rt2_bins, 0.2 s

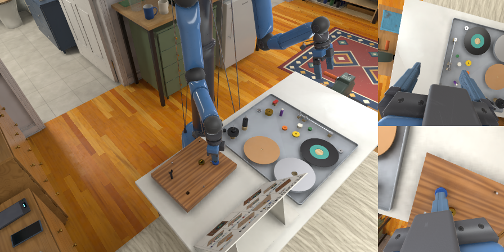R 475 -381 75, 5 3 -100, 63 -78 1, 0. L 523 261 284, 38 4 -92, 10 -99 0, 94. Base. Camera 1046 -868 1109, -58 36 -73, 59 81 -6

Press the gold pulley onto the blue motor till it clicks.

0 128 128 131 127 127 128 255 128 128 128 128 128 128 0 128 128 128
